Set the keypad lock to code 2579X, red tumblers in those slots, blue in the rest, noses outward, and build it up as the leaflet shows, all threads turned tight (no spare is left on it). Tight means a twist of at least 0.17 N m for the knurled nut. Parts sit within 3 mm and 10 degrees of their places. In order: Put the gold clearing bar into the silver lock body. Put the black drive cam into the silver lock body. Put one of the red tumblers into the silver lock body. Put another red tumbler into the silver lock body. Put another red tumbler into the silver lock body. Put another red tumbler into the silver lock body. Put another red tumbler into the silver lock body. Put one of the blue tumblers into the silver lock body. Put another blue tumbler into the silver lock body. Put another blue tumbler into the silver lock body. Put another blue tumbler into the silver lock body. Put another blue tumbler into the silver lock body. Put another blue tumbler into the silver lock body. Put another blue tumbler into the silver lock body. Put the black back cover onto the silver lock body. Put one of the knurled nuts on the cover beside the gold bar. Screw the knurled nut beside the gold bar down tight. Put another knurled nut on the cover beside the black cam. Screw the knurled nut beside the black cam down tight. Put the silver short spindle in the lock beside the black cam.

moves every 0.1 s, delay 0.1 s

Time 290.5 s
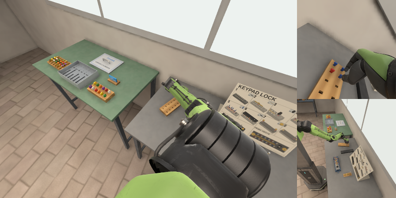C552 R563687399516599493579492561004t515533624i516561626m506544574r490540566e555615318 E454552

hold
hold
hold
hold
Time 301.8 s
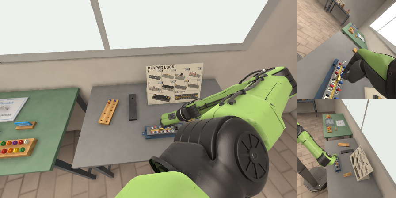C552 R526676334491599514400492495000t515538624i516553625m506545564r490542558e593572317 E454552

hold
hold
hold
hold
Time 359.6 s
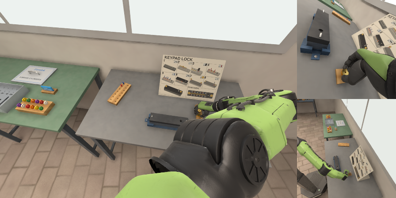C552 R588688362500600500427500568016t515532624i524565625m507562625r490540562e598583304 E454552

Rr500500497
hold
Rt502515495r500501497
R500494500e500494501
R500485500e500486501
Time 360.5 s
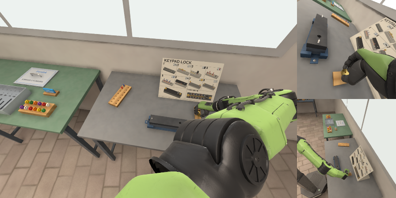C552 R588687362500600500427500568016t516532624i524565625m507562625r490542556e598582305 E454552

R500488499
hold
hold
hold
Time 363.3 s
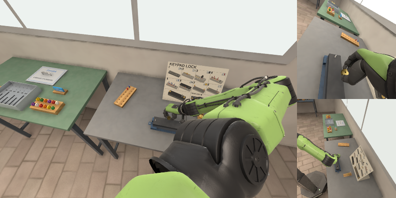C552 R535680352500600500425500567016t516532624i524564625m507562625r490543556e595576313 E454552

R499500500500499500500i498492498m499492496 B496500552
B497500537
R501500499500500500500 B499500517
hold
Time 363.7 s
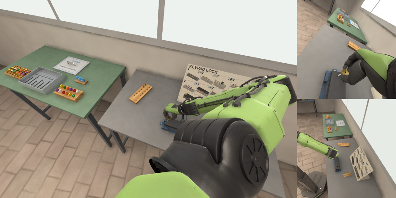C552 R535680351500600500425500566016t516532624i524565625m506562625r490543556e594576314 E454552

R501501500
hold
hold
hold
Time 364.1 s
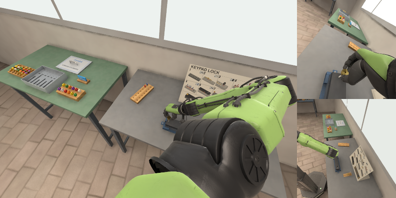C552 R535680351500600500425500566016t516532624i523565625m506561625r490543556e595576313 E454552

R501501498499499502500
R502503498498499504500
R502503498
hold
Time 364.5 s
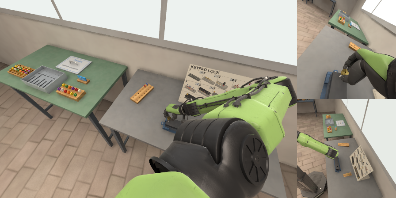C552 R535681351497600499424499565016t516532624i523565625m506561625r490543556e596577312 E454552

hold
hold
hold
hold
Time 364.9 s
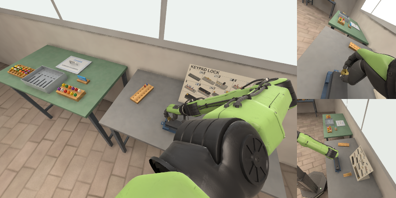C552 R536681351496600498424498565016t516532624i523565625m506561625r490543556e596578311 E454552

R500503500e500502501
R500506500e500506501
R500507500e500507500
hold
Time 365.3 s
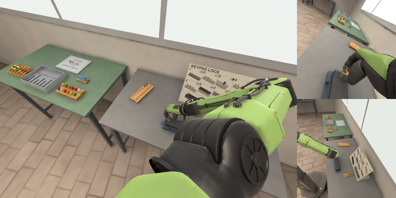C552 R536681351496600498424499565016t516532624i523565625m506561625r490543556e596577311 E454552

Rt500514496i499491498m500493498
hold
hold
hold
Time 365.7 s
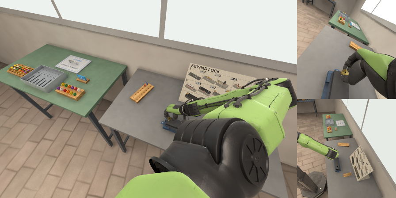C552 R536681351496600498424498565016t515532624i523564625m506561625r490543556e596577311 E454552

hold
R499501499501500500500
hold
hold
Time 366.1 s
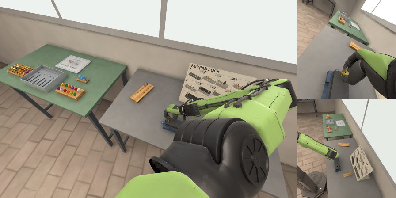C552 R535682350496600499424498565016t515531624i523564625m506561625r490543556e596578311 E454552

hold
R500502501
R500505501t502515495i499492497m500493497
R500506500
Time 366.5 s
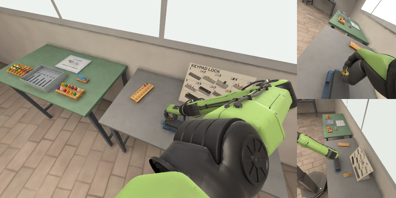C552 R536682351496600499424498565016t515531624i523564625m506561625r490543556e596578311 E454552

R500504500
hold
hold
hold
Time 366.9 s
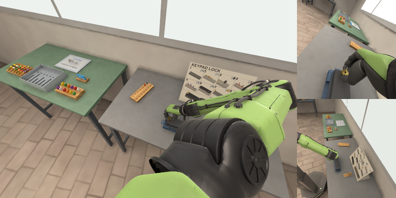C552 R536682351496600499424498565016t515532624i524564625m506561625r490543556e596578310 E454552

R499503499e500503500
R499506499e500507500
R500506500e500507500
R500503499
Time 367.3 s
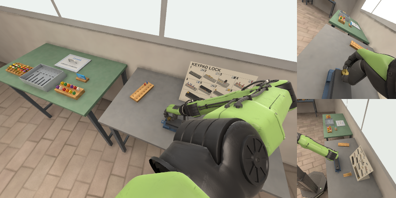C552 R535682351496600499424498566016t515532624i524564625m506562625r490543556e596578310 E454552

hold
hold
R499502500501506499500
R498502500502514497500t502513496i499493498m500494497
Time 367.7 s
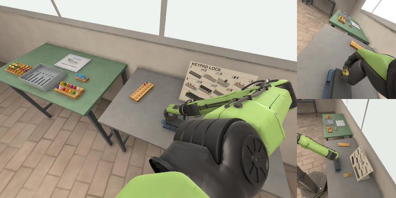C552 R535681351497600500425498566016t515532624i523564625m506561625r490543556e596578311 E454552

R498502500501523497500t503512497m500495498
R499501500499530499500i499495499
R500501500499533501500
R500501500500533501500i499496499
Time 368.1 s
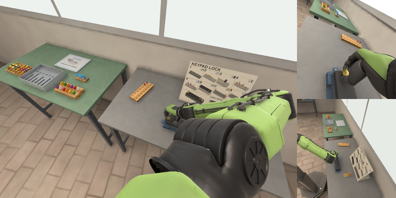C552 R535682351499600501452499588017t514530624i523563624m507561624r490543556e597584306 E454552

R500501499501533500500t504512497m499496499
R500501499501532500500
R499501500500532500500t503511497
R499501501500532499500
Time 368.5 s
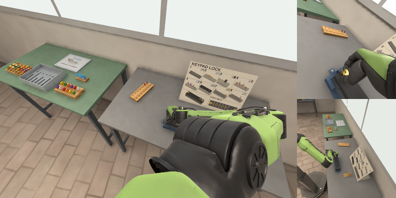C552 R535682351499600502496498600016t515531624i523564625m506561625r490543556e596596297 E454552

R499501501499533499500t502510498m500497499
R500501501499533500500
R500501501499533501500t502509498
R500501501499534500500i500496499
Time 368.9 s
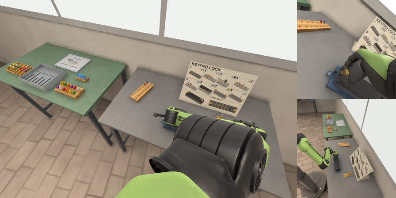C552 R535682351500600500542500591017t515531624i523564625m506561625r490543556e588611291 E454552

R500501501499534500500t503508498m500497499
R501501501500534500500t503507498m501498499
R501501501501534499500i499497499
R500501500501533499500t502505499
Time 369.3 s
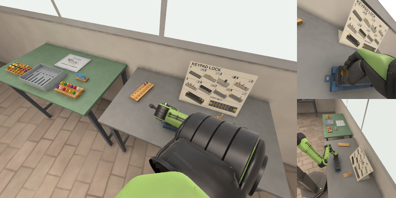C552 R535682351499600500579501561017t515530624i524563625m506561625r490543556e576622291 E454552

R500501500502530499500t501502500i500499500m499500500
R501501500503526499500t500499500i500501500m499501500
R501501500502516499500t500498500i500502500m499502500
Rt500498500i500504500m500503500
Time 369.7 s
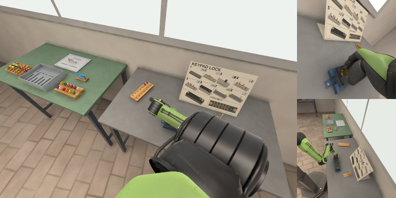C552 R535682350501600503596498528019t514529625i524564625m506562625r490543556e565627293 E454552

Rt501497500i500505500m500504500
Rt501495499m500506500r500498504
Rt501496500r500499505
R500499500500497500500t500498500m501503500r500500506
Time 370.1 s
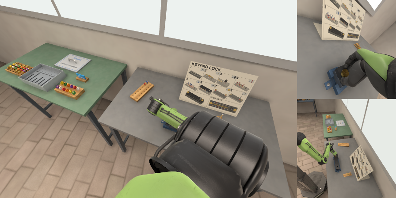C552 R535682351501600504597498523030t515524624i523569625m506568625r490542558e564628293 E454552

R500498501498484501500r500499506
R500497501497469501500i500501501
R501498501497458501500r500499503
R501499500499451500500
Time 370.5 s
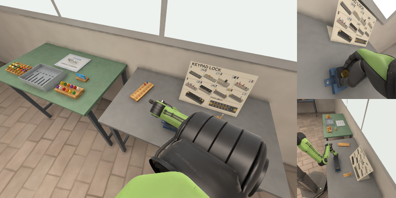C552 R535681351500600501586500551032t515523624i523570625m507570625r490540565e570625292 E454552

R500500500500449500500
R499500500501449499500
R498500500501452500500
R499500500501455501500
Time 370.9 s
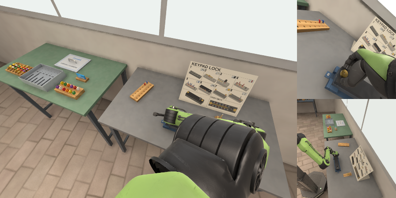C552 R535681351501600501538499592032t515523624i523571626m507570625r490540566e587611291 E454552

R500501500500457501500
R500501500499458501500t500504500i500495500m500496500
R498501500498457500500t500505500i500494500
R498500500499456499500t500505500i500494500m500496500
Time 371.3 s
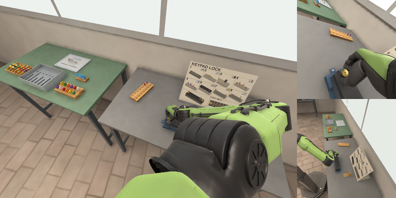C552 R535681351500600501467499594028t515525624i524568626m507568625r490540566e597591300 E454552

R498501499503456498500t500504500i500496500m500496500
R499501498507457498500t500501500m500499500
R500501497510463497500t500507498i500496498m500498499r500500499
R500501498510473497500t501513496i499494498m499496498r500500497
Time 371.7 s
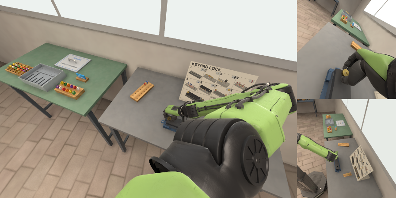C552 R535682351501600508418497557021t516528625i524563626m507564625r490540566e597580309 E454552

R500501500503493499500t501516495i499492497m499494497
R500501502495513502500r500500497
R499501503491527504500t500514496i499491497m500494498r500500497
R500500503491534504500
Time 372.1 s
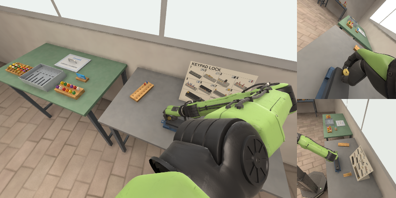C552 R535682351501600509416496555017t515531624i524562625m506563624r490541562e597580309 E454552

R500500503493537503500r500500497
R500500502497537502500t501512497i498494499m500495499
R500500501499537501500t501511497i499495499m500496499r500501497
R501500501500536501500t502513497
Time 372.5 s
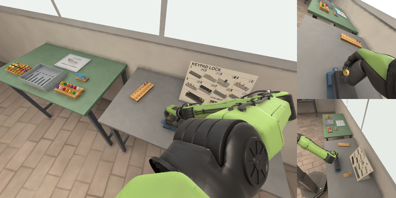C552 R535682351499600501455499589017t515530624i524561625m506562624r490541558e597585305 E454552

R501500500501535500500t502510497m500497499r500501498
R501500500500534499500t502509498i499496499m500498500r500501499
R500500500500535499500t501508498r500501499
R501500501499536499500t501507498i499496499m500498499r500501499
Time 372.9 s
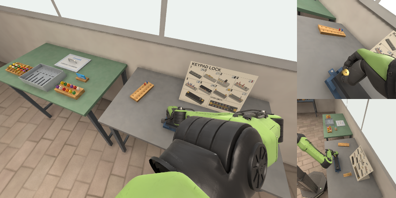C552 R535682351499600502504499600018t516530624i524562625m506563625r490542556e595599295 E454552

R501500501499537500500
R501500500499537500500t501506498i499497499
R501500500499537500500r500500501
R502500500499538499500t501507499
